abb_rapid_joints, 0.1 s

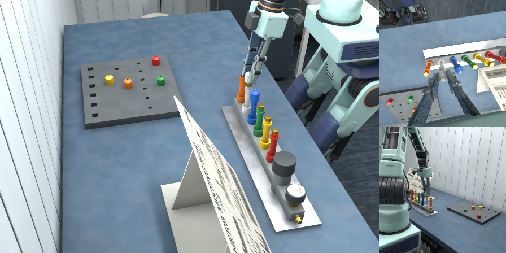R joints -54 20 -16 108 -2 42 33, 428 299 168, 21 3 -98, -13 99 0, 23. Torso joints 373. Base. Camera 794 1314 834, -15 -77 -62, -98 20 -1
MoveAbsJ [-53.8,19.6,-15.6,108.5,-1.7,42.4,33.2], vmax, fine, tool0;
g_MoveTo 23.5;
Set_torso [373.5];
Set_base [0.0,0.0,0.0];

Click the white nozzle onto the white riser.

MoveAbsJ [-53.6,20.1,-15.5,108.8,-1.6,41.7,33.1], vmax, fine, tool0;
g_MoveTo 0.0;
Set_base [0.0,0.2,0.0];
